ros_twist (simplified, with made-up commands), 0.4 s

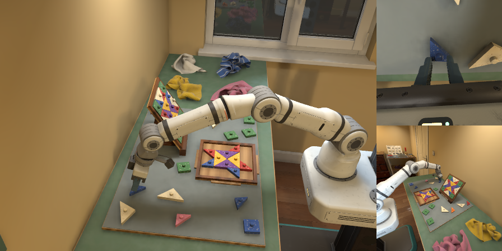R 806 253 45, 29 2 -96, -8 100 0, 26. Base. Camera 522 1093 925, 10 -81 -58, -99 -13 2

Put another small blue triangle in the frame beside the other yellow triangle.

twist: {linear: {x: 0.000, y: 0.000, z: -0.008}, angular: {x: 0.00, y: 0.00, z: 0.00}}
gripper: {position: 0.026}
cmd_vel: {linear: {x: 0.000, y: 0.000}, angular: {z: 0.000}}
